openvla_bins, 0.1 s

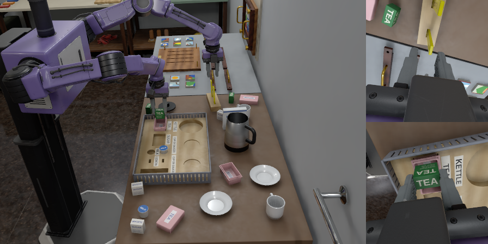R -104 -56 1595, 5 83 55, 100 -4 -4, 40. L 145 -236 1751, 5 83 55, -99 10 -6, 30. Base. Camera 937, -5 -83 -56

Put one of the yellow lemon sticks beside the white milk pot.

129 131 129 129 128 128 106 127 132 131 128 128 128 83 128 128 128
